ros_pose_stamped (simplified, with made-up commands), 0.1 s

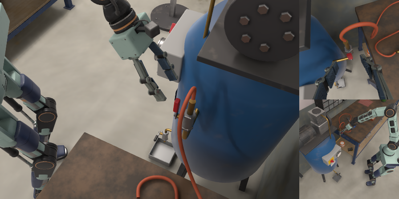R 558 -316 1074, 45 -34 -82, -61 -79 0, 66. Camera 415 -769 1628, 14 59 -80, 98 -20 2
pose: {position: {x: 0.5580, y: -0.3164, z: 1.0740}, orientation: {x: 0.904, y: -0.306, z: 0.282, w: 0.095}}
gripper: {position: 0.0664}

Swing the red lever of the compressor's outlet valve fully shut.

pose: {position: {x: 0.5576, y: -0.3175, z: 1.0732}, orientation: {x: 0.905, y: -0.301, z: 0.283, w: 0.097}}
